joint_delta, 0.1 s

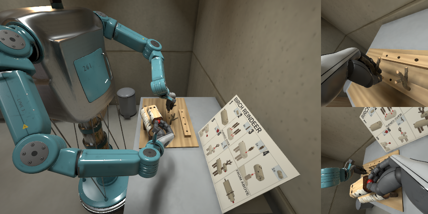R joints 37 34 -47 70 123 -64 21, 439 -91 1013, -52 86 0, 74 45 -50, 8, tips 16 35 123, 24 57 124, 6 59 125. L joints 67 18 -99 85 46 -106 146, 443 168 912, -2 4 -100, -29 -96 -3, 3, tips 15 -36 124, 24 -53 126, 6 -55 125. Torso joints 433. Base. Camera 550 -574 1460, -17 79 -59, 97 22 1

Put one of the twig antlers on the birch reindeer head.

R500500500500500500500492t502516495i498491497m499492496 L534522473574489510461497t502490497i498506498m500503498 B500500500
